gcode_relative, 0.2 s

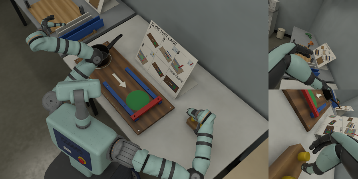R 500 -369 904, 26 -8 -96, 31 95 0, 35, tips 13 16 104, 20 64 105, 5 63 105. L 388 378 1354, 93 -17 -31, -16 -98 8, 81, tips 13 10 103, 18 -89 104, 3 -89 105. Base. Camera -210 -586 2259, 42 37 -83, 57 -82 -8

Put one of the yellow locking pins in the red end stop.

T1 G91 G1 X-0.3 Y0.5 Z-10.5 A0.0 B0.0 C0.0 S30.5
T1 M100 (index) 0.0 -2.3 0.6
T1 M100 (middle) 0.0 -2.1 0.0
